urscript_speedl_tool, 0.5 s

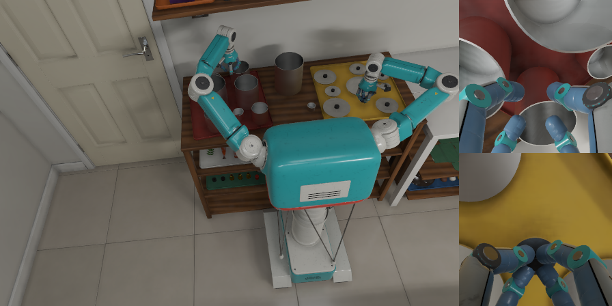R 529 1213 1174, 0 100 0, -100 0 -6, 7, tips 0 -11 122, 10 0 122, 0 10 122, -11 0 122. L -111 1071 1304, -3 99 14, -99 -1 -14, 31, tips 0 23 123, 22 0 123, 0 -22 123, -22 0 123. Base. Camera 1267, -9 80 59, 99 11 0

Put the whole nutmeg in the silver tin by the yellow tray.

speedl(in_tool([0.000, 0.000, 0.000, 0.00, 0.00, 0.00]), a=5) # right
rq_move(255) # right
set_thumb([0.000, 0.000, 0.000]) # right
set_index([0.000, 0.000, 0.000]) # right
set_middle([0.000, 0.000, 0.000]) # right
set_ring([0.000, 0.000, 0.000]) # right
speedl(in_tool([-0.098, 0.200, 0.014, -0.01, 0.08, 0.27]), a=5) # left
rq_move(192) # left
set_thumb([0.000, 0.000, 0.000]) # left
set_index([0.000, 0.000, 0.000]) # left
set_middle([0.000, 0.000, 0.000]) # left
set_ring([0.000, 0.000, 0.000]) # left
set_base([0.000, 0.000, 0.000])
